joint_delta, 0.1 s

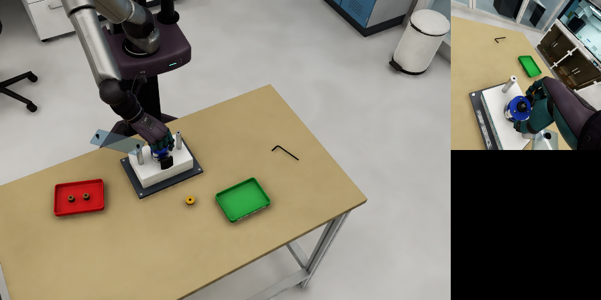R joints 68 39 56 103 4 38 -65, 512 -96 133, -5 6 -100, 76 65 0, 43, tips 15 7 124, 15 87 125, 6 43 74, -10 40 66, -21 39 60. Torso joints 671. Base. Camera 1347 -325 1255, -52 29 -80, 43 90 5

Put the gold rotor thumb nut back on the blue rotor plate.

R515466521483515542512499t500500500i500500500m500500500r500500499l500500500 B500500500
